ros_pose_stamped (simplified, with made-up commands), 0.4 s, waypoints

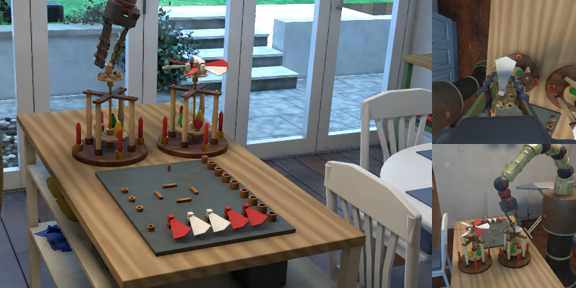R 648 306 1074, -30 6 -95, 95 0 -30, 27. Base. Camera -308 -1543 1561, 56 75 -33, 81 -58 5
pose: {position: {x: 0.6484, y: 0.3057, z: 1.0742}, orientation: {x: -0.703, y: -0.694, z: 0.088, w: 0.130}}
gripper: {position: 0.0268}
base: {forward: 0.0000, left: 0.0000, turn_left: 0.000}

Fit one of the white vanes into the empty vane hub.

pose: {position: {x: 0.6483, y: 0.3054, z: 1.0739}, orientation: {x: -0.703, y: -0.694, z: 0.087, w: 0.130}}
gripper: {position: 0.0369}
base: {forward: -0.0001, left: 0.0000, turn_left: 0.000}
